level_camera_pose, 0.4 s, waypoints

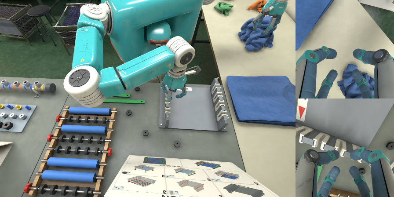R 89 505 364, 1 100 -1, -46 -1 -89, 28, tips 0 -21 122, 21 0 122, 0 20 122, -21 0 122. L 535 417 678, 0 100 -1, -100 0 10, 42, tips 0 27 123, 27 0 123, 0 -28 123, -27 0 123. Base. Camera 1417, -3 83 56, 100 3 0
R522626341501600499454499411028t500500500i500500500m500500500r500500500 L634604420500600499400500510042t500500500i500500500m500500500r500500500 B500500500

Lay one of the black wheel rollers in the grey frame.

R487632332500600500442500418033t500498501i502500501m500502501r497500501
